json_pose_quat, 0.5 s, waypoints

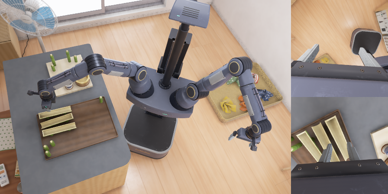R 398 -641 140, 3 -10 -99, -95 -32 0, 40. L 307 497 275, 0 0 -100, 0 -100 0, 110. Camera 938 -37 1509, -51 -4 -86, -27 95 12
{"right": {"position": [0.398, -0.641, 0.140], "rotation": [0.033, 0.812, -0.581, 0.042], "gripper": 0.040}, "left": {"position": [0.307, 0.497, 0.275], "rotation": [0.000, -1.000, 0.000, 0.001], "gripper": 0.110}}

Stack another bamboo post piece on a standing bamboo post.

{"right": {"position": [0.581, -0.554, 0.100], "rotation": [0.028, 0.846, -0.530, 0.046]}, "left": {"rotation": [-0.001, -1.000, 0.000, 0.001]}}
